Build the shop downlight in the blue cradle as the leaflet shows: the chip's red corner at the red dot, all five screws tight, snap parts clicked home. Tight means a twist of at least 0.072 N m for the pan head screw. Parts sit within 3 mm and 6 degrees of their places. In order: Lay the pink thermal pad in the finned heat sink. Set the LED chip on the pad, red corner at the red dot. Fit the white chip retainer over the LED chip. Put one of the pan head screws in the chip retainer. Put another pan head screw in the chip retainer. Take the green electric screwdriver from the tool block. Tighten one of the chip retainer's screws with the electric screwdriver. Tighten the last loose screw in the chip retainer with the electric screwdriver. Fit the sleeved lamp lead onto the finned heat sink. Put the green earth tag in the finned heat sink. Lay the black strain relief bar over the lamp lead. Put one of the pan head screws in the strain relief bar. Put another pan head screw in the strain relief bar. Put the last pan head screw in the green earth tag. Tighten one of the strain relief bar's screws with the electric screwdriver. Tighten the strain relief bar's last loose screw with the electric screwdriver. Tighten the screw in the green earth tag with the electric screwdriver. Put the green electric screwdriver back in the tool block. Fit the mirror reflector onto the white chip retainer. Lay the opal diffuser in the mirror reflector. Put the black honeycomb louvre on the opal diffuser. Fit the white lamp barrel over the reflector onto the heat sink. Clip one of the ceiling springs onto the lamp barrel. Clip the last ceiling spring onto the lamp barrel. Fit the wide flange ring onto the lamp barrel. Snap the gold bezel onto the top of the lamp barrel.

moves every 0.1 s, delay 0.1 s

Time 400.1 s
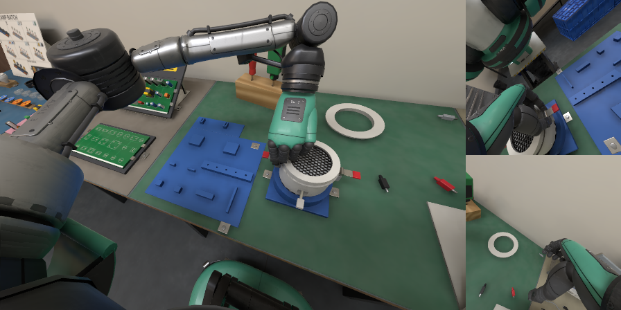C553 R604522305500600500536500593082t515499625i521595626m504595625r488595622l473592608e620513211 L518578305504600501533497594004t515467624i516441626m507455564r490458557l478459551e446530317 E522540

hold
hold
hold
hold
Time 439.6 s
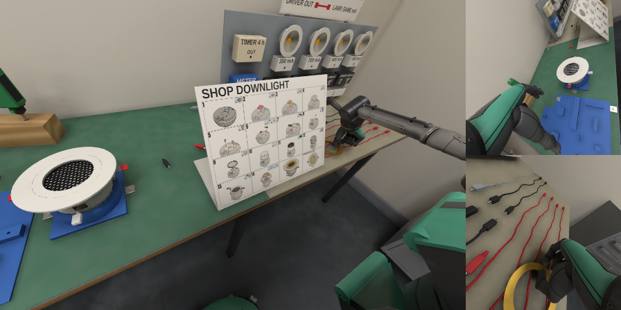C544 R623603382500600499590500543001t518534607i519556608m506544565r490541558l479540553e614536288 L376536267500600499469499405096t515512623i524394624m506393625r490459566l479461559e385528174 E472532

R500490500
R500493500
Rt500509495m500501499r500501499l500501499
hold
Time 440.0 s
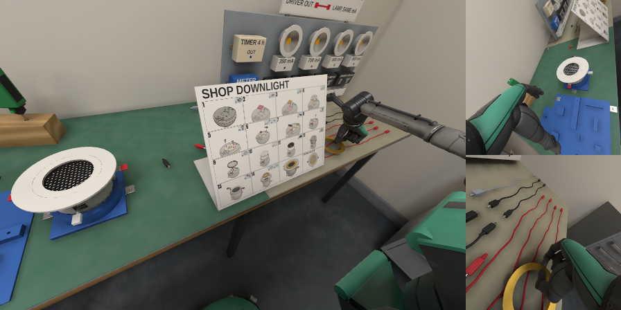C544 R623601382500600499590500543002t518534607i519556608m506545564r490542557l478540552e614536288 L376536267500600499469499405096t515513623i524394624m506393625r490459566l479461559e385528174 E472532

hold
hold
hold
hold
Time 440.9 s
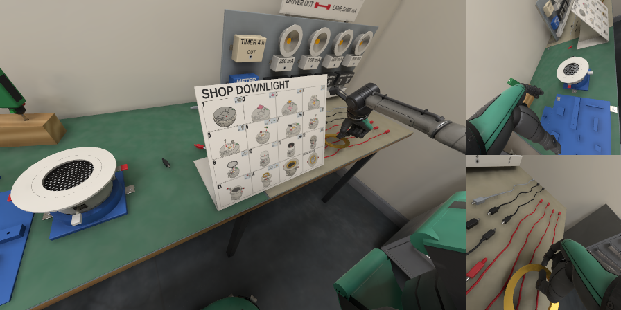C544 R623589383500600499590500544002t517534607i519556608m506545563r490542556l478541551e614535288 L376536267500600499469499405096t515512623i524394624m506393625r490459566l479461559e385528174 E472532

R501441505500497500500
R500441506500497500500
R498441507500496500500
R494442510500495500500
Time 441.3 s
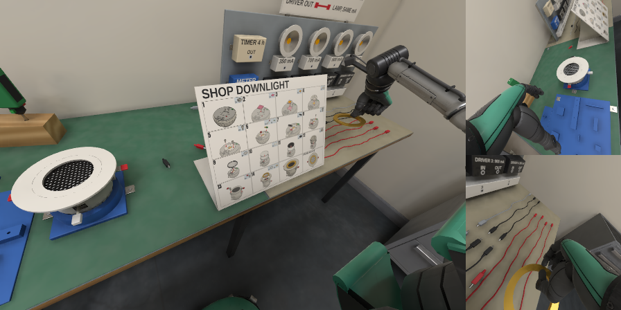C544 R624568385500600500588500547002t517534607i519556608m506545563r490542556l478541551e613533290 L376536267500600499469499405096t515512623i524394624m506393625r490459566l479461559e385528174 E472532

R489443512500493500500
R482446517500490499500e479484524
R477449520500488499500t502509495e475480525
R471453523500486499500e468478525
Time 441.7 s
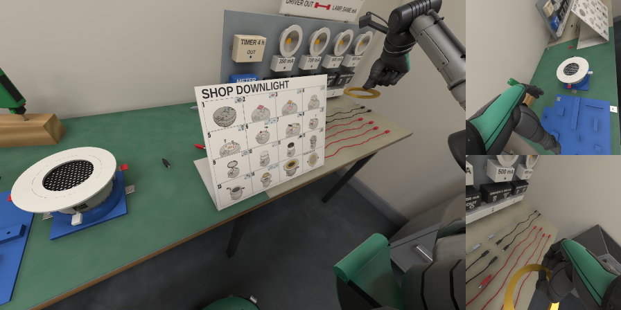C544 R619546391500600499583501556002t517534607i519556608m506545563r490542556l478541551e606529298 L376537267500600499469499405096t515513623i524394624m506393625r490459566l479461559e385528174 E472532

R465459524500485500500e465477524
R458464523500483500500
R454467517501482500500
R449473508501482499500
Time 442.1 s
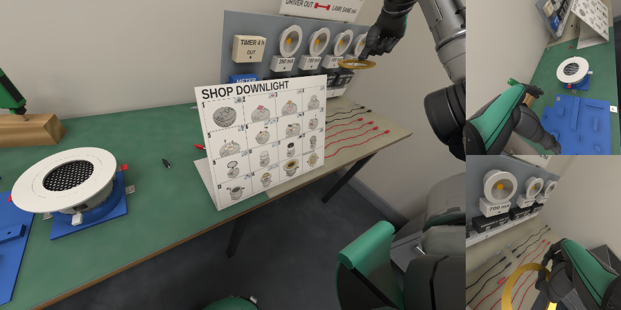C544 R606528400500600499570501572002t518533607i519556608m506545563r490542556l478541551e593520308 L376537267500600499469499405096t515512623i524394624m506393625r490459566l479461559e385528174 E472532

R446478500501483500500
R443486492500484500500
R443491486500485500500
R444496481500486500500e506505497
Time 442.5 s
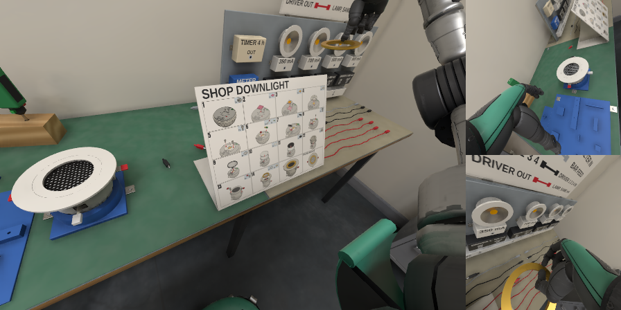C544 R581519400501600499548500588002t518533607i519556608m506545563r490542556l478541551e588518310 L376537267500600499469499405096t515512623i524394624m506393625r490459566l479461559e385528174 E472532

R445498477500487501500e506503498
R446500476499487501500e503502498
R445500476499487501500
R445502476499487500500
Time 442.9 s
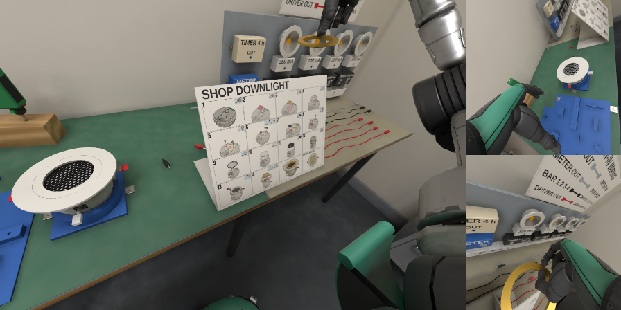C544 R561518393501600500533500594002t518533607i519556608m506545563r490542556l478541551e589518310 L376536267500600500469499405096t515513623i524394624m506393625r490459566l479461559e385528174 E472532

R444500476500487501500
R445500476500487501500
R445500476499487501500
R444500476499487500500
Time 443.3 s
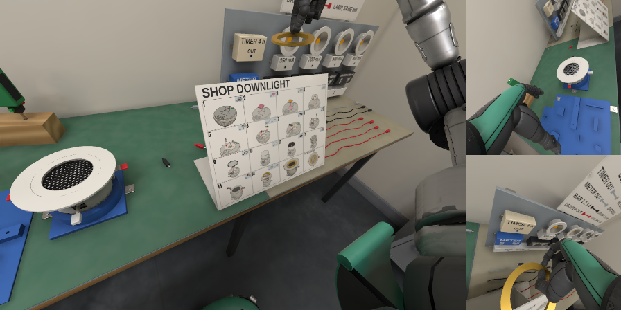C544 R539518383501600500515499599002t518533607i519556608m506545563r490542556l478541551e587519311 L376536266500600499469499405096t515512623i524394624m506393625r490459566l479461559e385528174 E472532

R444500477499487500500e482496508
R445500476500488501500e480494507
R449500478500488501500e479494507
R467501485
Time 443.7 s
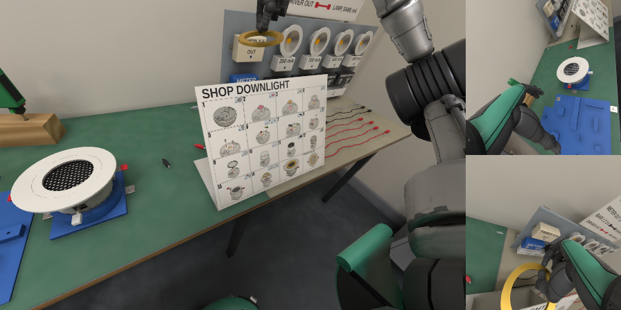C544 R514519372501600500495500600002t519533607i519556608m506545563r490542556l478541551e577517315 L376537267500600499469499405096t515512623i524394624m506393625r490459566l479461559e385528174 E472532

R487500495499497500500
hold
hold
R501499499
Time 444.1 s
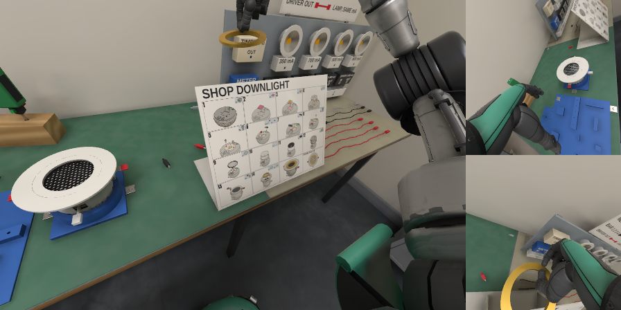C544 R508519370501600499490501600002t519533607i519556608m506545563r490542556l478541551e575517316 L376536267500600499469499405096t515512623i524394624m506393625r490459566l479461559e385528174 E472532

hold
R496500498500499500500
R479500491500495500500
R458500482500490500500
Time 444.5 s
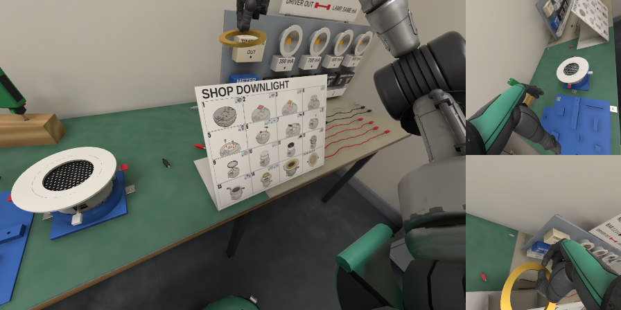C544 R507519369501600499489501599002t519533607i519556608m506545563r490542556l478541551e573517316 L376536267500600499469499405096t515512623i524394624m506393625r490459566l479461559e385528174 E472532

R446501476500487500500
R444503475500487500500e470495505
R446506474500487500500e472495503
R448509473500487501500
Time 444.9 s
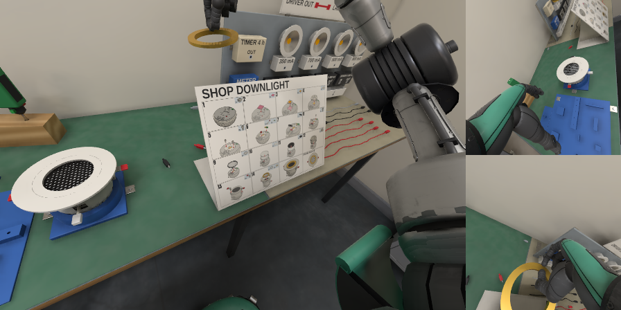C544 R486520360501600499473501596002t519533607i519556608m506545563r490542556l478541551e561515318 L376536266500600499469499405096t515512623i524394624m506393625r490459566l479461559e385528174 E472532

R449512472500486501500
R450515472499486501500
R451518471499486500500
R452522471499487501500e474505500
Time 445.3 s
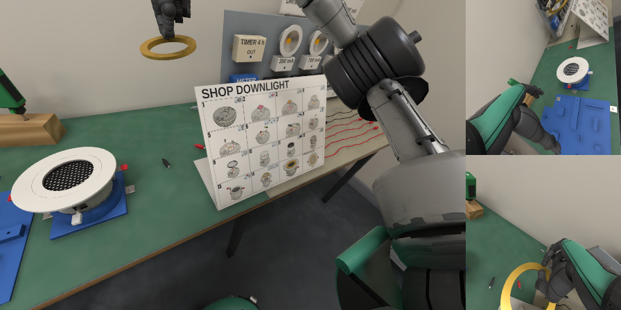C544 R465525349501600499455501589002t519533607i519556608m506545563r490542556l478541551e549517319 L376536267500600499469499405096t515512623i524394624m506393625r490459566l479461559e385528174 E472532

R455525470499487501500
R458527470499487501500
R459530469499487500500
R460532469499487500500
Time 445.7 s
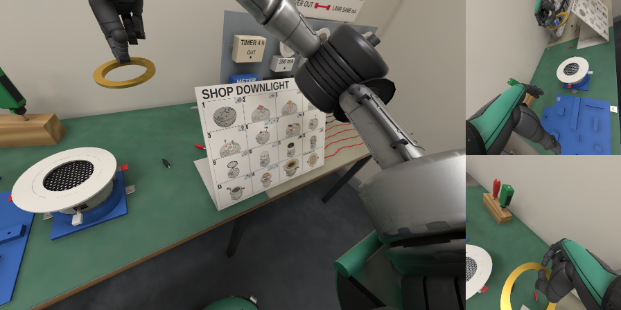C544 R449534338501600498441502581002t519533607i519556608m506545563r490542556l478541551e542519319 L376537267500600499469499405096t515512623i524394624m506393625r490459566l479461559e385528174 E472532

R462533469498487501500
R463534469498487501500e478514496
R463535469498487501500
R464535469499488501500
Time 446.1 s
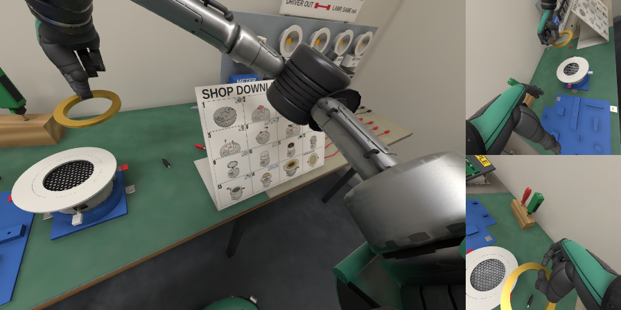C544 R433548325501600496427504568002t519533607i519556608m506545563r490542556l478541551e531525318 L376537267500600499469499405096t515512623i524394624m506393625r490459566l479461559e385528174 E472532

R467536472499489501500
R471535476499490500500
R480534484499493500500
R489531490500496501500
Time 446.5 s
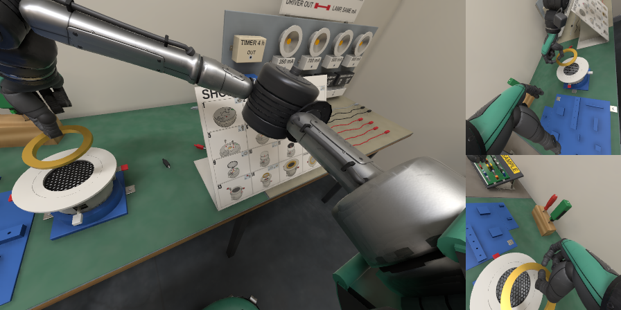C544 R420562314502600494417505556002t519533607i519556608m506545563r490542556l478541551e522532315 L376537267500600499469499405096t515512623i524394624m506393625r490459566l479461559e385528174 E472532

R496527496e501511501
R499521499
R501512501
R501504500
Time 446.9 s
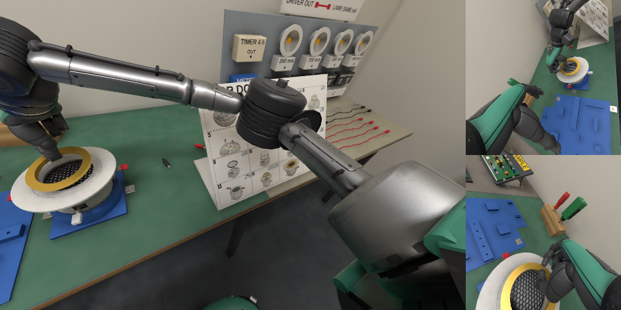C544 R416574311502600494415505553002t519533607i519556608m506545563r490542556l478541551e520537314 L376536266500600499469499405096t515512623i524394624m506393625r490459566l479461559e385528174 E472532

hold
hold
hold
R500500500
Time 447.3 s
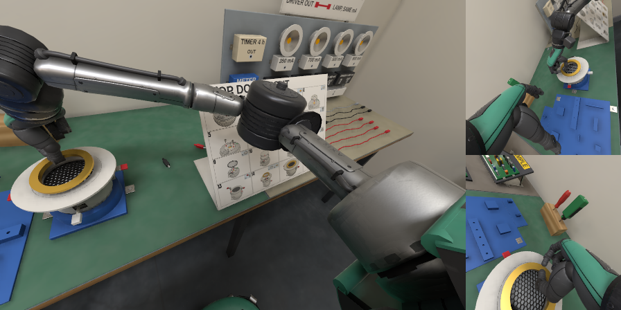C544 R417574311502600494415504553002t519533607i519556608m506545563r490542556l478541551e521537314 L376536267500600499469499405096t515512623i524394624m506393625r490459566l479461559e385528174 E472532

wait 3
R500500500497500500500
R500502501495500501500
R501503502492501501500
R502504503491501502500
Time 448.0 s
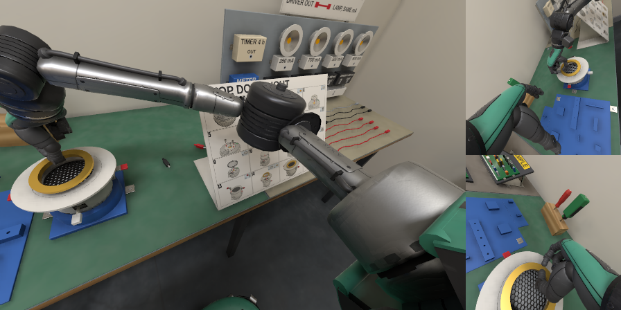C544 R417575311501600491415506552002t519533607i519556608m506545563r490542556l478541551e521538314 L376536267500600499469499405096t515513623i524394624m506393625r490459566l479461559e385528174 E472532

R502503503492501501500
R501502502495500501500
R500500500
R500500500
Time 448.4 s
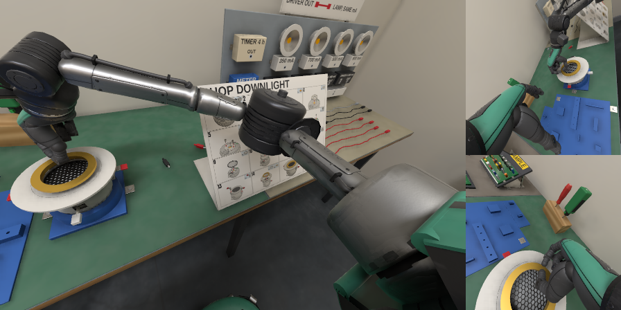C544 R417576311500598481415510552002t519533607i519556608m506545563r490542556l478541551e522541314 L376536266500600499469499405096t515512623i524394624m506393625r490459566l479461559e385528174 E472532

hold
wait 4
R500501500
R501503500
R501504500
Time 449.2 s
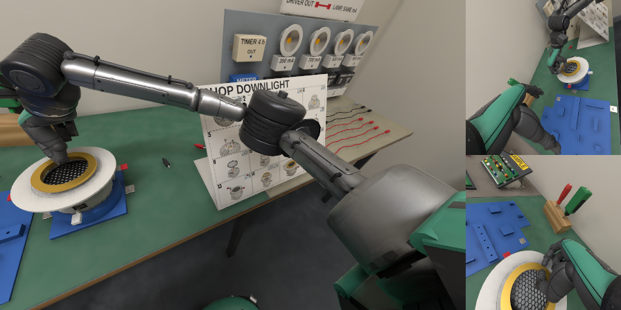C544 R417576311499598480415510552002t519533607i519556608m506545563r490542556l478541551e522541315 L376536266500600499469499405096t515512623i524394624m506393625r490459566l479461559e385528174 E472532

R501503500
R500501499
hold
hold
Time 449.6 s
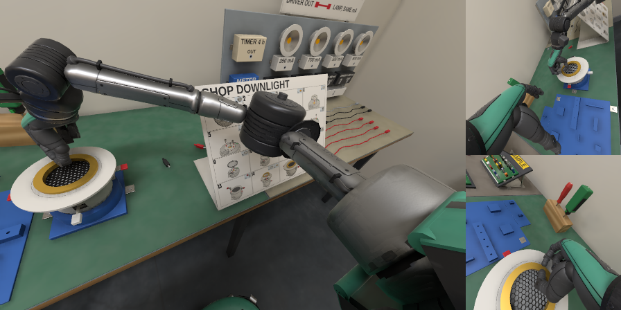C544 R417578311499598480415510552002t519533607i519556608m506545563r490542556l478541551e522542315 L376536266500600499469499405096t515512623i524394624m506393625r490459566l479461559e385528174 E472532

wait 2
R500500500t500505497i500496498
Rt500500499i500499500
Rt500499500i500501500
Rt500498500i500502500
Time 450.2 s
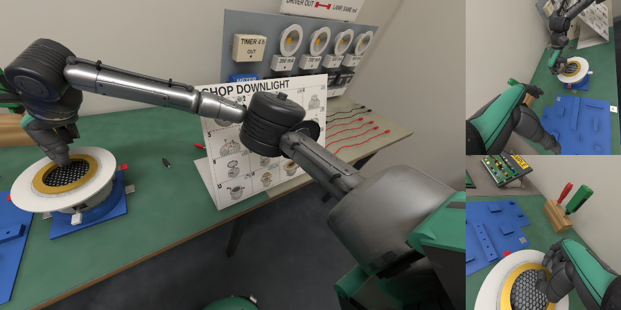C544 R417578311499598480415510552003t518533607i519556608m506545563r490542556l478541551e522542315 L376536266500600499469499405096t515512623i524394624m506393625r490459566l479461559e385528174 E472532

Rt500497500i500503500
Rt500495500i499508500m500499503r500499502l500499501
Rt499494501i499509500m500498507r500499504l501497503
Rt499498500m500498507r500497505l501498505
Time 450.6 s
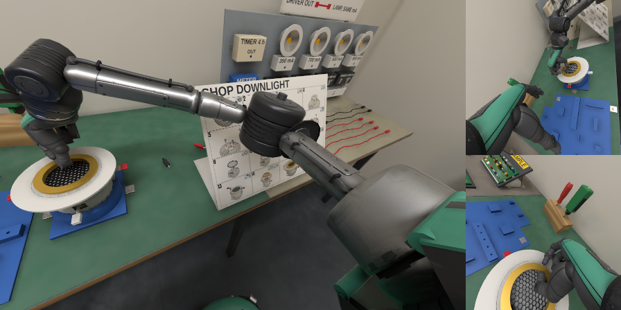C544 R417578311499598480415510552010t518529607i519562608m506545565r490542557l478541552e522542314 L376536266500600499469499405096t515512623i524394624m506393625r490459566l479461559e385528174 E472532

Rt499500499m500500507r500499506
hold
Rm500500503r500501503l500500502
Ri499500499r500500502
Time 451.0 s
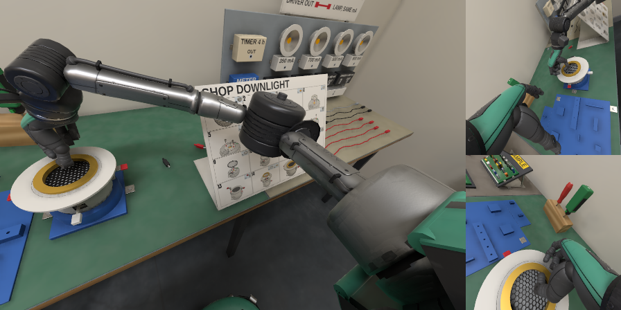C544 R417578311499598480415510552013t517527606i518566608m506543574r490540564l478539557e522542314 L376536266500600499469499405096t515512623i524394624m506393625r490459566l479461559e385528174 E472532

Rm500500501r500500502l500500502
hold
Rl501500502
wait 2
R501492500
R501485499t500497500i500503500
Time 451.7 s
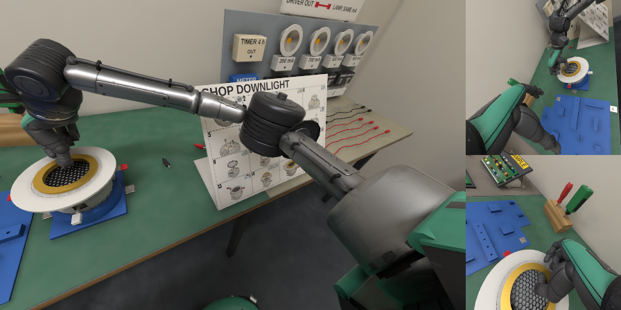C544 R417577311499598480415510552013t517527606i517566608m506544574r490540566l479539560e522541314 L376536266500600499469499405096t515512623i524394624m506393625r490459566l479461559e385528174 E472532

R506483495503500500500t499491501i499508500
R511488490507500500500t498488503i498513503
R517493486511500499500t497485510i498516511
R519496484512499499500t499486515i499512516e512490505
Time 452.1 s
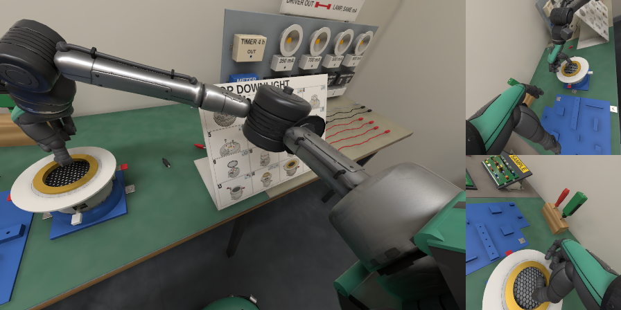C544 R421572308499599489415506553032t516515611i515580613m506544574r490540566l479539560e525539316 L376536266500600499469499405096t515512623i524394624m506393625r490459566l479461559e385528174 E472532

R516497486510499499500t501489513e510490504
R511498491507499499500t500494507i500504505
R505500495
hold
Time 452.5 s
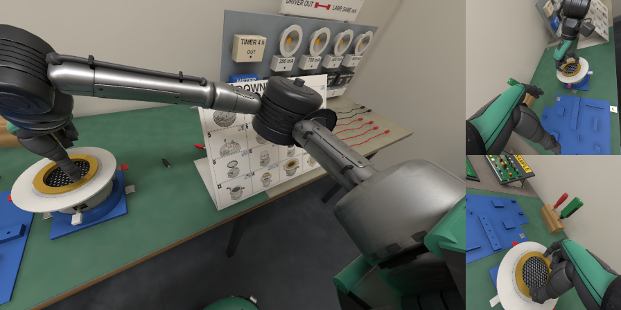C544 R426571305500600499415501552048t515504624i515589624m506544574r490540566l479539560e528536317 L376536267500600499469499405096t515512623i524394624m506393625r490459566l479461559e385528175 E472532

R500500499500500500500
hold
hold
hold
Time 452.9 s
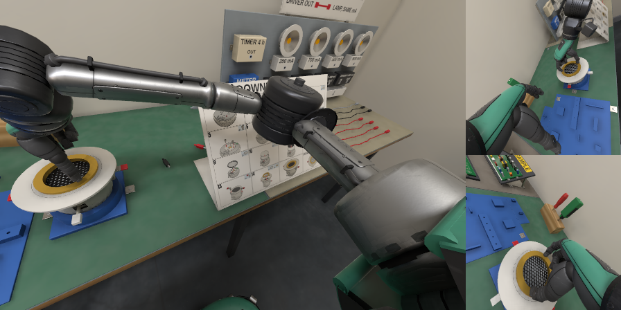C544 R426571305500600500415500552048t515504624i515589624m506544574r490540566l479539560e528536317 L376536267500600499469499405096t515513623i524394624m506393625r490459566l479461559e385528174 E472532

R501503500
R501507500
R500510500
R500510500
R500513500
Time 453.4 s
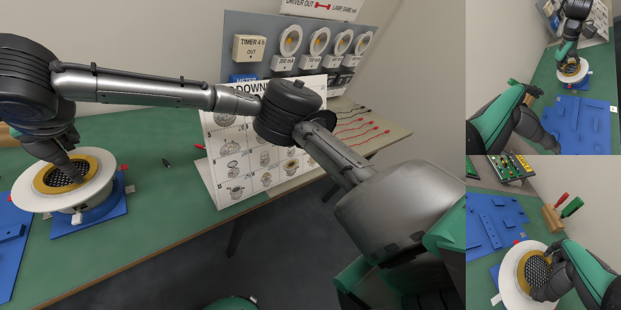C544 R426573305500600500415500552048t515503624i515589624m506544574r490540566l479539560e528537317 L376536267500600500469499405096t515512623i524394624m506393625r490459566l479461559e385528175 E472532

R500516501i501501501
hold
Rt501501501
Rt502501501i501502501
